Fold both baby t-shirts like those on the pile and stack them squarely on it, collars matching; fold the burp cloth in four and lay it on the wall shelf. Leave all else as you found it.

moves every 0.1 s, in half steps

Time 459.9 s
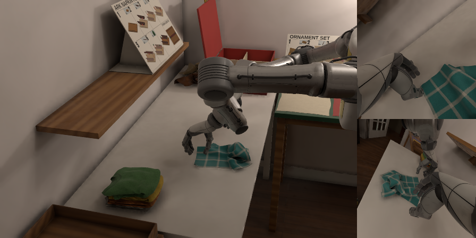C527 R545702626497600496431494427041t514522634i525580635m507579635r489579632e639656690 L511712587496600501597504476038t514476634i524422635m507422635r489422631e522608509

R469508546502510500500e492498499 L531544511500480500500e505540547
R475508531e488498498 L523542507500490500500
R484504514 L514532502
L506518499
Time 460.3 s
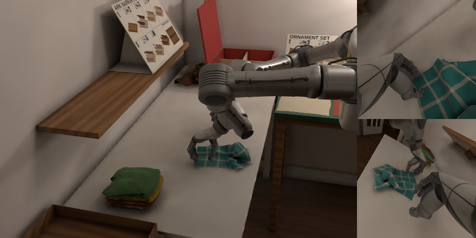C527 R541703632496600496429495429041t514522634i525580635m507579635r489579632e638656690 L515720589497600501598503482038t514476634i524422635m507422635r489422631e523615516

R500498498
hold
hold
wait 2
R501498496
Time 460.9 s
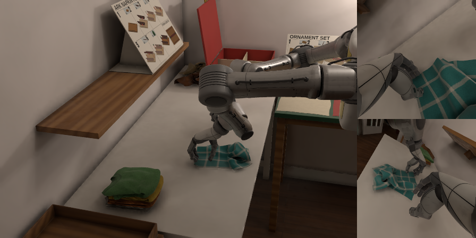C527 R541703632496600496429495430041t514522634i525580635m507579635r489579632e638656690 L515720589496600501598504482038t514476634i524422635m507422635r489422631e523616516

L501498496
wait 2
R500498498
hold
L500500498
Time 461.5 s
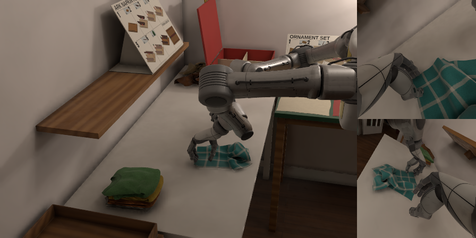C527 R541703631496600496429495430041t514522634i525580635m507579635r489579632e638656690 L515720589496600501598504482038t514476634i524422635m507422635r489422631e523616516

L500504498
L502508498
L502514498
L502514498
